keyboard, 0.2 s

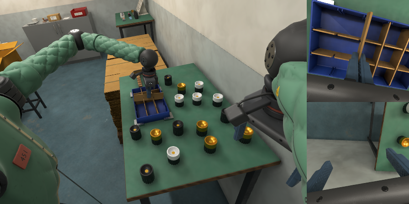R 183 319 213, 0 100 0, -44 0 90, 110. L -89 545 776, -14 99 -3, -19 0 98, 2. Base. Camera 638, -7 61 79, 99 12 0

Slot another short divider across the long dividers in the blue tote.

L> f11 l1 x2
